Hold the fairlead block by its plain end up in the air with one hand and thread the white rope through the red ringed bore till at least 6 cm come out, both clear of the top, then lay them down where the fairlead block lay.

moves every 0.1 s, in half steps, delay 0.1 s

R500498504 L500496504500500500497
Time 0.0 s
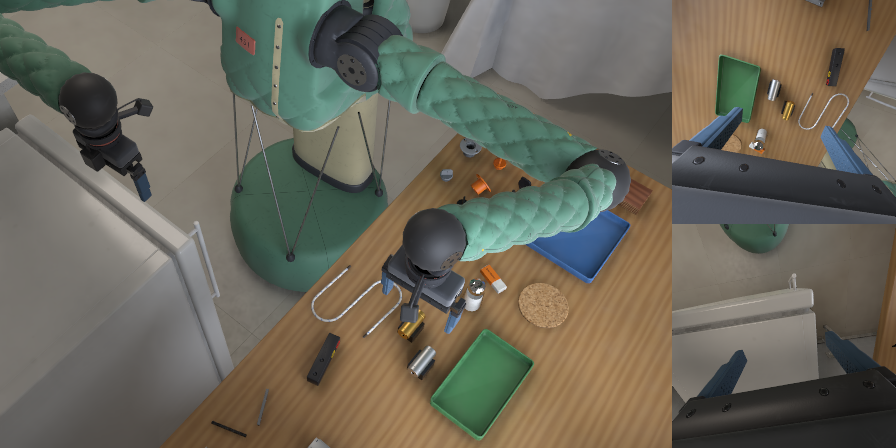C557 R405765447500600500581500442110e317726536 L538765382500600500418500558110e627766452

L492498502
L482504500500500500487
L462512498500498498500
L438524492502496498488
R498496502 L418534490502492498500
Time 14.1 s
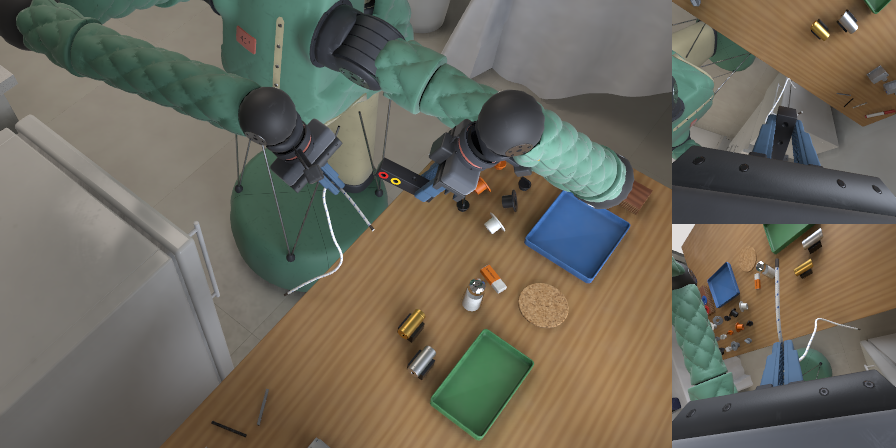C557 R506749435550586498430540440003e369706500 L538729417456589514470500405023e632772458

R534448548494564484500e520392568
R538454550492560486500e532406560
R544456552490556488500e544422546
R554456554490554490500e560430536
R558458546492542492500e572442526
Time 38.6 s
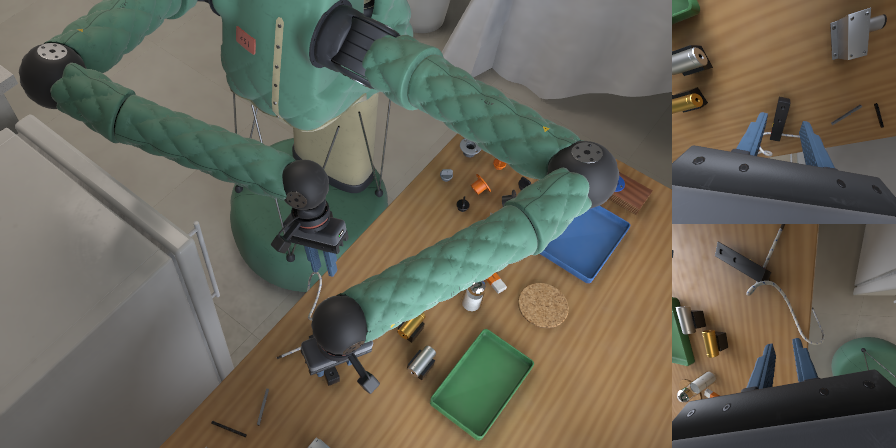C557 R499805422516597480409522534025e377735485 L504796369495599510408499462046e609740437

R494536518518454520500 L512454472
R494534514514458520500 L508470482
R494532510512464518500 L504482492
R494530510508472514500
R496524506504482508500
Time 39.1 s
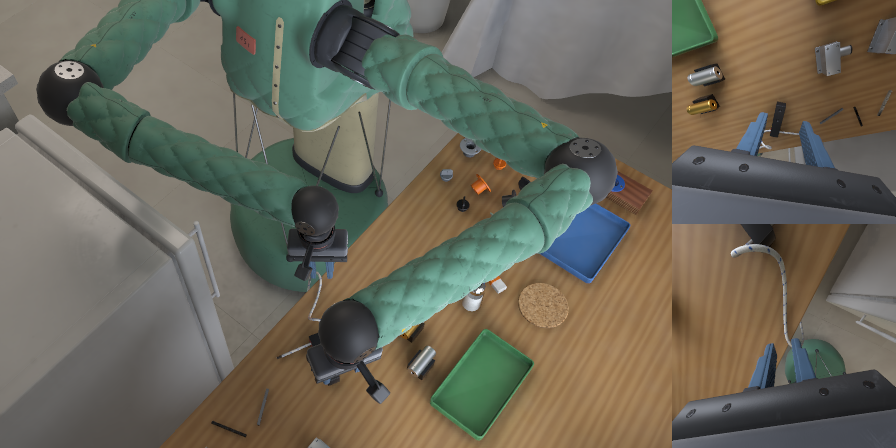C557 R497814425504600498400504502022e383739482 L506787363495599510408500462046e607737437

R498518504502492504500
R500508504
hold
hold
R500502502
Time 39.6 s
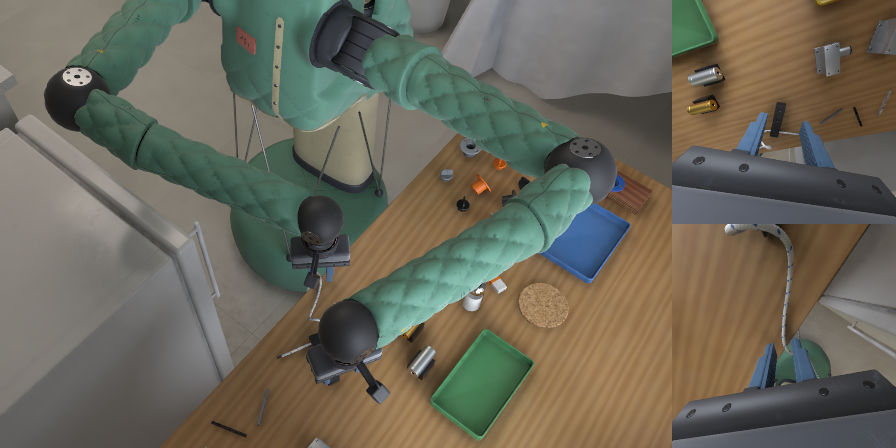C557 R497818425500600501400500493022e385741480 L506787363496599510408500462046e607737437

R500506502498500500496
R500510502
R500510502
R500508502
R498504502
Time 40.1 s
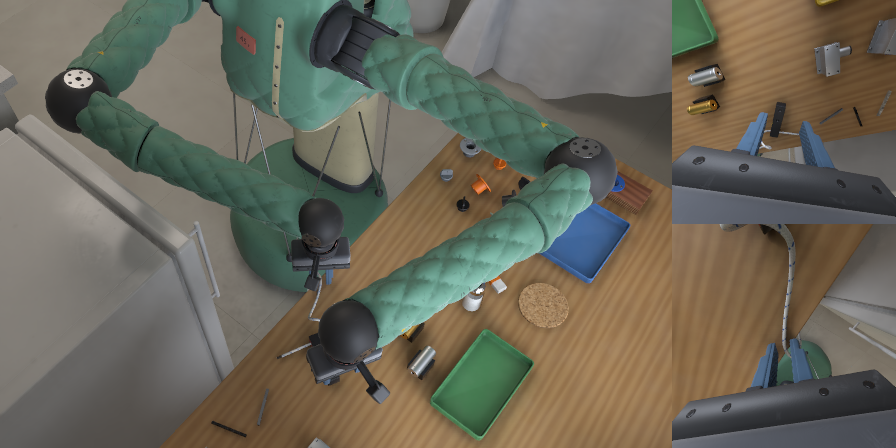C557 R497821425500600500400500493018e385742480 L506787362496599510408500462046e607737437

hold
hold
R500498502500500500482
hold
hold
hold
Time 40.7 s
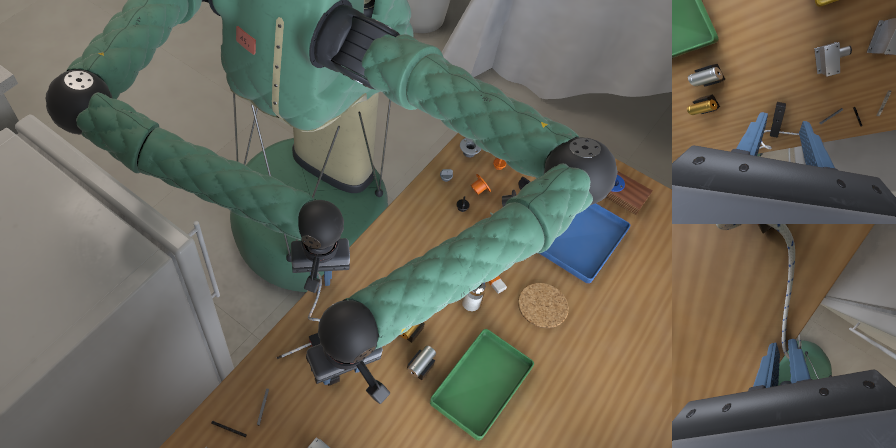C557 R497822425500600500400500493003e385743480 L506787363496599510408500462046e607737437

hold
hold
hold
hold
hold
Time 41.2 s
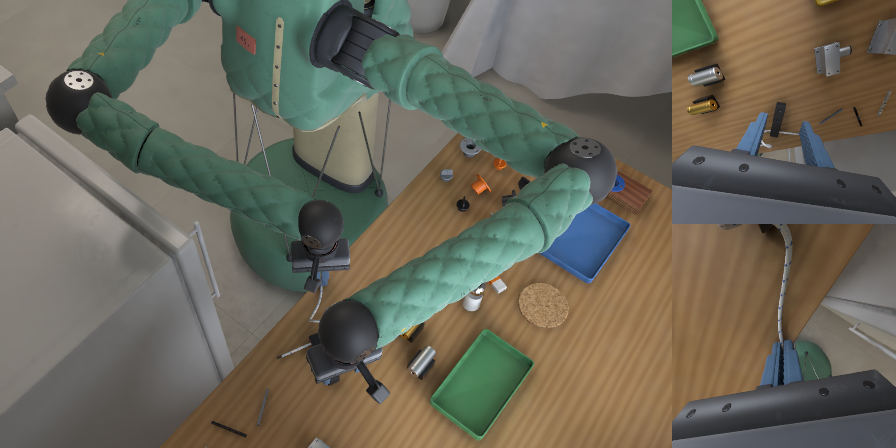C557 R497822425500600500400500493003e385743480 L506787363496599510408500462046e607737437

hold
hold
hold
hold
hold
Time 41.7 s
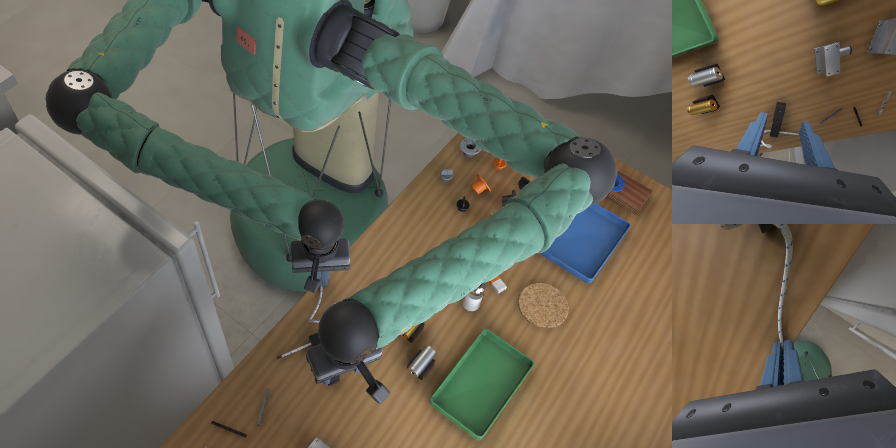C557 R497822425500600500400500493003e385743480 L506787363496599510408500462046e607737437

R502488502
R506476500500502498500
R516462496500512496500
R526456492502524492500
R532458486502534486500
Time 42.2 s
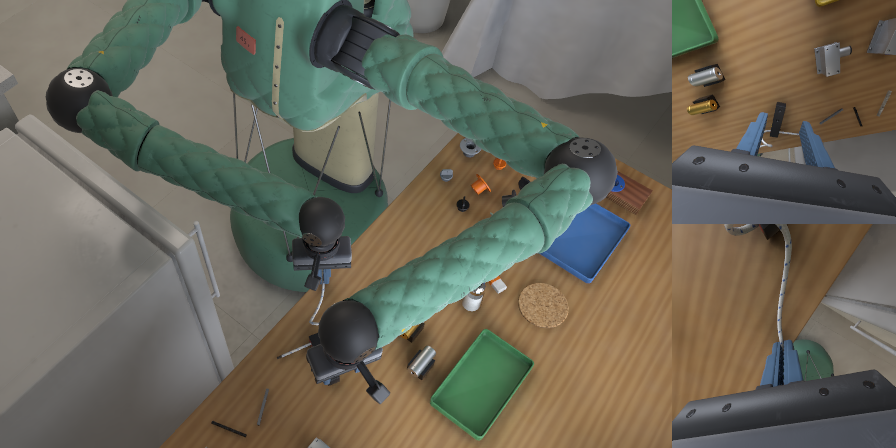C557 R499817424502600500400502499003e387741480 L506787363496599510408500462046e607737437

R534466482502544482500
R532476482500548482500
R532482484498548482500
R532486484498550480500
R530488484496548480500
